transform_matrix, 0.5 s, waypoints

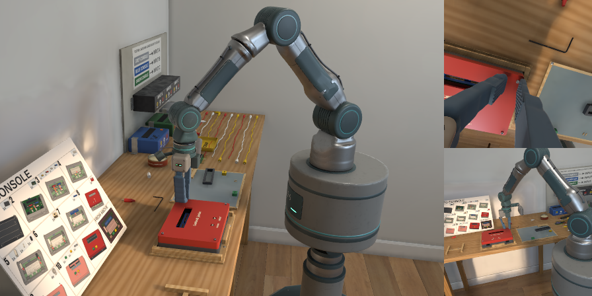R 576 139 57, 0 -1 -100, -37 -93 1, 22. Base. Camera 745 1328 660, -22 -91 -35, -98 22 4
matrix: 0.928 -0.373 0.002 0.576 -0.373 -0.928 -0.007 0.139 0.004 0.006 -1.000 0.057; gripper: 0.022
base: 0.000 0.000 0.000

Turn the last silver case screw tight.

matrix: 0.928 -0.372 0.001 0.594 -0.372 -0.928 -0.003 0.128 0.002 0.003 -1.000 0.057
